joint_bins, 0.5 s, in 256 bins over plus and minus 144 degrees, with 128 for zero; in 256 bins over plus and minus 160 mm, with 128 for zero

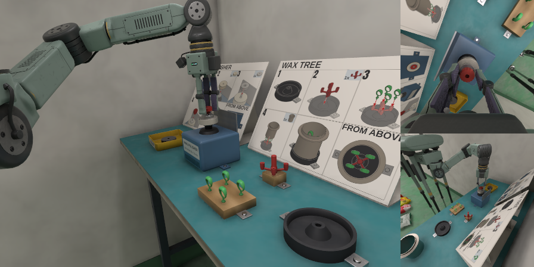R joints -53 115 82 96 64 95 -154, 721 6 167, 0 0 -100, -95 -31 0, 35. Torso joints 592. Camera 267 -550 305, 58 76 -29, 77 -62 -10

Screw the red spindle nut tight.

128 128 128 128 128 128 122 0 127
